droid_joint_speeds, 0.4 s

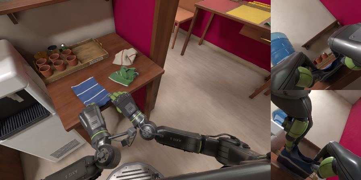R joints 20 28 -68 103 -103 -35 126, 439 55 56, 76 57 -32, 23 22 95, 0, tips 16 40 124, 17 54 125, 7 45 63, -11 43 56, -22 42 51. L joints 10 25 -67 126 -69 -96 75, 390 127 56, 71 28 -65, -60 -25 -76, 0, tips 15 -41 124, 17 -55 125, 6 -45 63, -10 -43 56, -22 -42 51. Torso joints 373. Base. Head -8 52. Camera 95 -11 535, 61 -9 -79, -14 -99 0

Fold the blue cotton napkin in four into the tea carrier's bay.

[0.17, -0.12, 0.25, 0.38, 1.76, 0.23, -1.63, 1.00, 0.000, 0.000, 0.000, 0.000, 0.000, 0.000, 0.000, 0.000, 0.000, 0.000, 0.000, 0.000, 0.000, 0.000, 0.000, 0.28, -0.04, 0.39, 0.38, 0.71, -0.12, -0.52, 1.00, 0.000, 0.000, 0.000, 0.000, 0.000, 0.000, 0.000, 0.000, 0.000, 0.000, 0.000, 0.000, 0.000, 0.000, 0.000, 0.000, 0.000, 0.000, 0.000, 0.00, 0.00]
